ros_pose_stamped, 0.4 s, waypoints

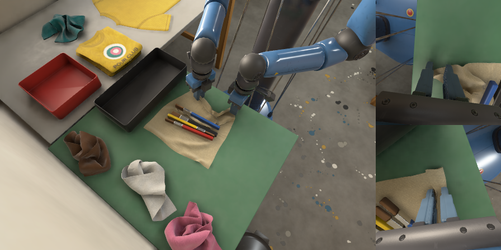R 336 -103 816, 0 0 -100, -95 33 0, 13. L 301 44 814, 0 0 -100, 100 1 0, 22. Base. Camera 763 158 1503, -38 -28 -88, -60 80 1
right_pose: {position: {x: 0.3359, y: -0.1025, z: 0.8158}, orientation: {x: 0.581, y: -0.814, z: 0.001, w: 0.002}}
right_gripper: {position: 0.0135}
left_pose: {position: {x: 0.3013, y: 0.0441, z: 0.8144}, orientation: {x: 0.705, y: 0.710, z: -0.001, w: 0.002}}
left_gripper: {position: 0.0221}
base: {forward: 0.0000, left: 0.0000, turn_left: 0.000}

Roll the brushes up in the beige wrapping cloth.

right_pose: {position: {x: 0.3369, y: -0.1024, z: 0.8155}, orientation: {x: 0.581, y: -0.814, z: -0.002, w: 0.001}}
right_gripper: {position: 0.0075}
left_pose: {position: {x: 0.3016, y: 0.0450, z: 0.8142}, orientation: {x: 0.707, y: 0.707, z: 0.000, w: -0.001}}
left_gripper: {position: 0.0161}
base: {forward: -0.0005, left: 0.0005, turn_left: 0.000}
